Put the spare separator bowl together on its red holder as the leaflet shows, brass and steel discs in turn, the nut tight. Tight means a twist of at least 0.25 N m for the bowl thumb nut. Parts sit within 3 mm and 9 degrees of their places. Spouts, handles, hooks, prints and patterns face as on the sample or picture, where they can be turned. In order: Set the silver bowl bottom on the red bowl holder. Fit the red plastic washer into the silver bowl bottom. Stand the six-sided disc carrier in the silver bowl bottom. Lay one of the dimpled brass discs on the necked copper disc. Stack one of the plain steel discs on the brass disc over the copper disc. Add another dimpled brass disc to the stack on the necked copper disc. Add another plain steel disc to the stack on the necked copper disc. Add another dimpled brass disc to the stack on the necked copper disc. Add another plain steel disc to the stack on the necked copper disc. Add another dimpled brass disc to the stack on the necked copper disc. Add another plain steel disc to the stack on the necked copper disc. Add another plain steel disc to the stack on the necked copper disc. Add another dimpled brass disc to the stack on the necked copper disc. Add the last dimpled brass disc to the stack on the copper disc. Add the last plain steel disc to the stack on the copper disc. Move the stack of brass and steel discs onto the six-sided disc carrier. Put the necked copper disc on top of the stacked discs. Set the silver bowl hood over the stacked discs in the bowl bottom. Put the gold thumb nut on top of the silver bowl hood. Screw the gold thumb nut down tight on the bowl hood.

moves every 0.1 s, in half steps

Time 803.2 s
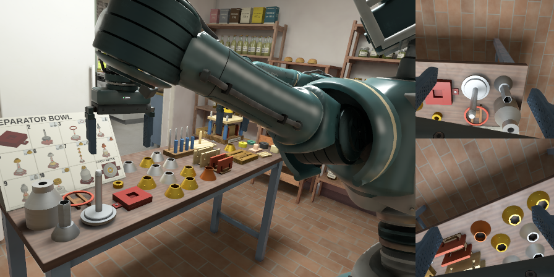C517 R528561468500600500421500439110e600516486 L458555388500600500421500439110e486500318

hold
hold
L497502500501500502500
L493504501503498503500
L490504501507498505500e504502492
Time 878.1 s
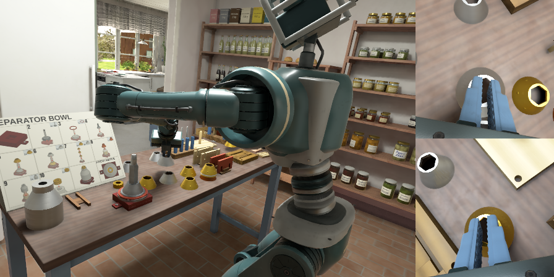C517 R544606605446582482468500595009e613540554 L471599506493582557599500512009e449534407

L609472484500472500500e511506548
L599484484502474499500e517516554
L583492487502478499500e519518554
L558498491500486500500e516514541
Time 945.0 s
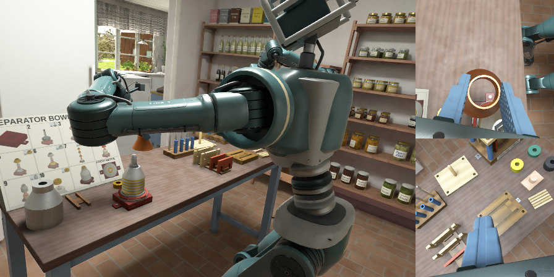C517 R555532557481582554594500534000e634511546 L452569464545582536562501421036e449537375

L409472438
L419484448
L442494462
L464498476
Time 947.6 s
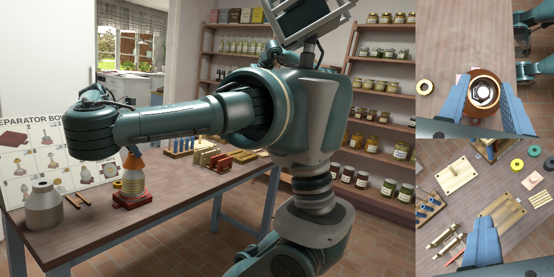C517 R555532557481582554594500534000e634511546 L452580447545582536562501421036e456537358

L500522500
L500520500
L500520500
L500520500
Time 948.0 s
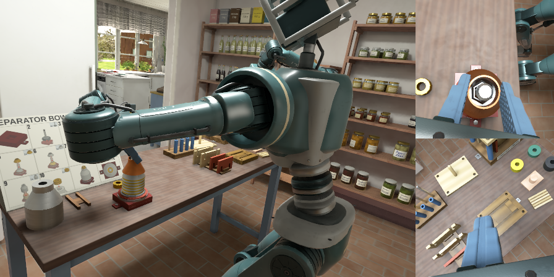C517 R555532557481582554594500534000e634511546 L452585447545582536562501421036e456539358

L500516500
L500512500
hold
hold
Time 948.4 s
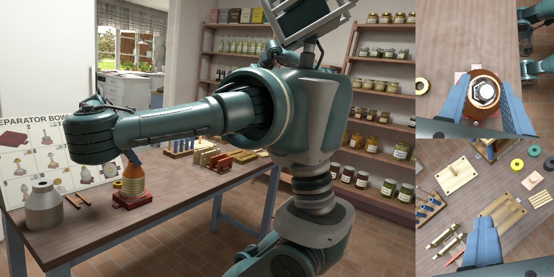C517 R555532557481582554594500534000e634511546 L452587447545582536562501421036e456539358

hold
L500500500500500500512
hold
hold
hold
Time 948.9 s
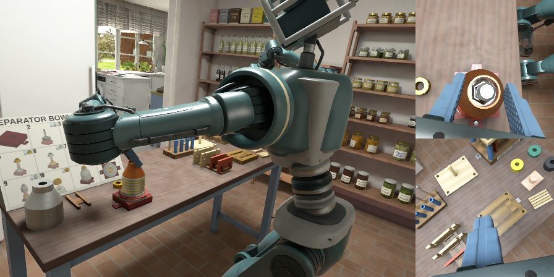C517 R555532557481582554594500534000e634511546 L452587447545582536562501421048e456539358

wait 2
L496490495
L491476492
L480456485
L471442478500498500523e501476492
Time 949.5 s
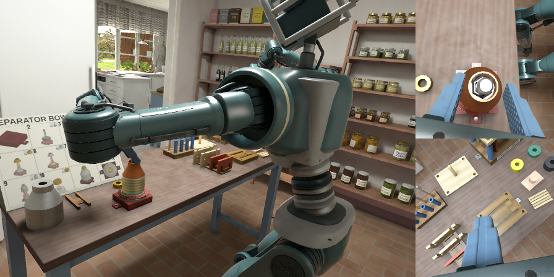C517 R555532557481582554594500534000e634511546 L450582446545582536562501421048e456538357

L457444468500494500500e504474486
L444460461500488500500
L426490450499480498500
L410518440499472498500
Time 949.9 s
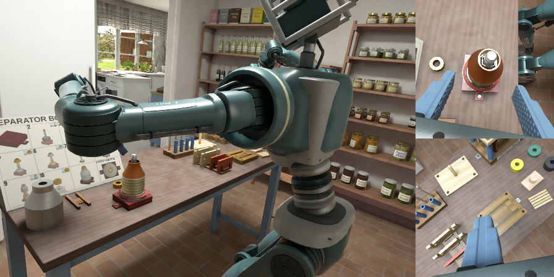C517 R555532557481582554594500534000e634511546 L438574437542582540568501427071e457534354

L403532435500468500500
L402534433500466500500
L401534435500466500500
L403534435498468501500
